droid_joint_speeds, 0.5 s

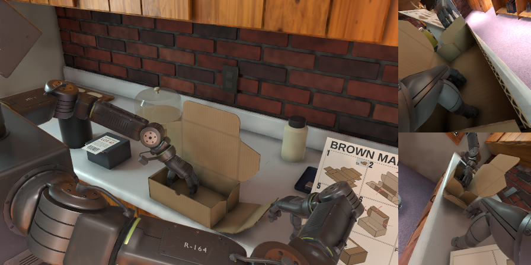R joints 60 57 -63 68 121 -72 -79, 546 -312 973, 4 18 -98, 20 96 18, 55, tips 13 5 104, 18 73 105, 3 73 105, -11 74 102, -23 75 92. L joints 84 32 -109 87 100 -32 -22, 536 40 914, 1 -1 -100, -35 94 -1, 59, tips 12 -2 104, 17 -74 106, 4 -73 105, -10 -76 102, -23 -77 91. Torso joints 780. Base. Camera -91 -614 1589, 65 60 -46, 68 -74 0

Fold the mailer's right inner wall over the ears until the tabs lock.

[-0.12, -0.08, 0.06, 0.16, 0.21, 0.14, -0.04, 0.31, 0.000, 0.000, 0.000, 0.000, 0.000, 0.000, 0.000, 0.000, 0.000, 0.000, 0.000, 0.000, 0.000, 0.000, 0.000, 0.00, 0.00, 0.00, 0.00, 0.00, 0.00, 0.00, 0.29, 0.000, 0.000, 0.000, 0.000, -0.002, -0.001, 0.000, 0.000, 0.000, 0.000, 0.000, 0.000, 0.000, 0.000, 0.000, 0.001, 0.000, 0.000, 0.000]
